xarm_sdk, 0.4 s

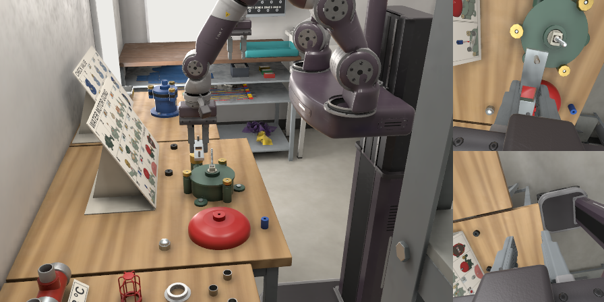R 287 -323 1163, 0 -1 -100, -100 2 0, 35. L 447 141 1034, 1 0 -100, -100 3 -1, 25. Base. Camera 487 1243 1545, -9 -90 -43, -99 11 -1
right.set_servo_cartesian([286.5, -323.0, 1163.3, 179.8, -0.7, -91.4])
right.set_gripper_position(319)
left.set_servo_cartesian([446.9, 140.7, 1034.1, -179.6, 0.2, -91.5])
left.set_gripper_position(223)
base.move(0.0, 0.0, 0.0)

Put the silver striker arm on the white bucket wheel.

right.set_servo_cartesian([286.1, -323.3, 1163.4, 179.9, -0.7, -91.4])
left.set_servo_cartesian([411.3, 83.2, 1024.7, -180.1, -0.3, -91.4])
left.set_gripper_position(3)
base.move(0.2, 0.1, 0.0)
